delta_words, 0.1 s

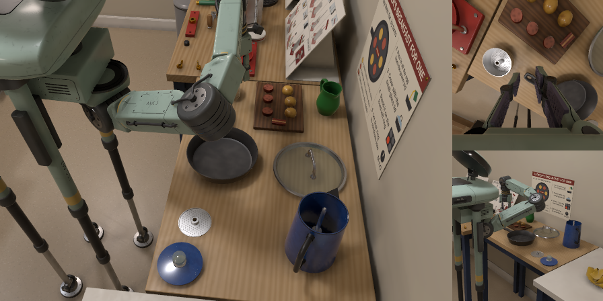R 45 712 940, 9 99 4, 49 -1 -87, 29. Base. Camera 868, 1 75 66, 100 -1 0

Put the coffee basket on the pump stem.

R left 16 down 22 away 45 tipnear 1 ccw 5 tipleft 3 B500500500
